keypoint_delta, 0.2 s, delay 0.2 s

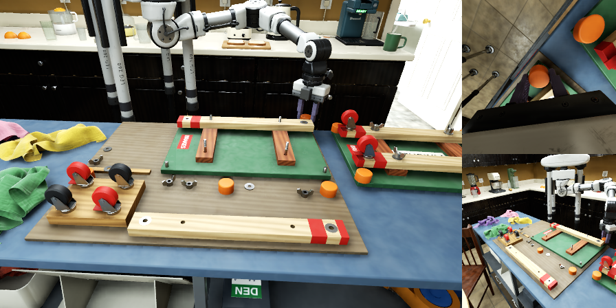R 272 402 883, 1 100 0, 78 -1 -63, 39. Base. Camera 1263, 1 54 84, 100 -2 0

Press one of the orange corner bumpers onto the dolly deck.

R500505500530501476470501524
